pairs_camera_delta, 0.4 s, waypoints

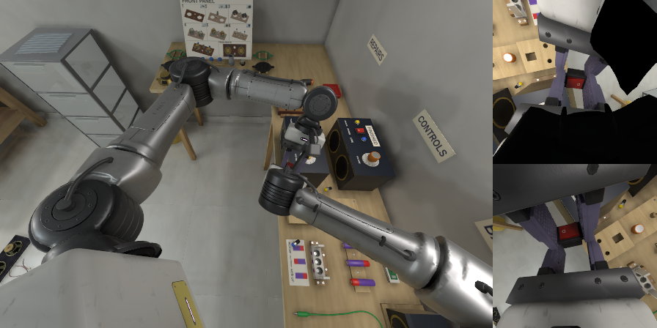R 118 33 514, 30 -11 95, 89 39 -23, 38. L 130 -2 508, -24 82 52, -92 -36 14, 32. Base. Camera 653, 0 -51 -86

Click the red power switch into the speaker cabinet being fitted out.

R: position x=-4 y=+4 z=-9 rotation rx=+0.0 ry=+0.0 rz=+0.2 grip=-2 | L: position x=+2 y=-6 z=-3 grip=-32 | base forward=+0 left=+0 turn_left=+0.0
